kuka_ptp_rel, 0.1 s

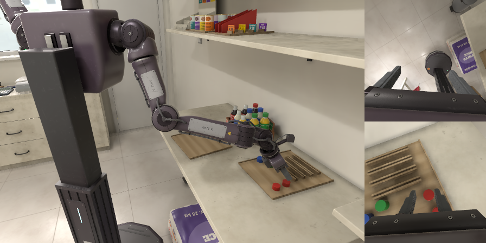R joints -16 18 77 66 -23 -41 26, 116 -788 59, 16 -55 -82, -96 -27 -1, 42. L joints -18 137 32 109 -78 44 135, 432 297 507, 0 0 -100, 0 -100 0, 110. Torso joints 936. Base. Camera -700 -607 647, 87 26 -42, 27 -96 -4

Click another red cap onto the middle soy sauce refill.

R: PTP_REL {A1 -0.02, A2 0.09, A3 0.06, A4 -0.20, A5 -0.03, A6 0.11, A7 -0.05}
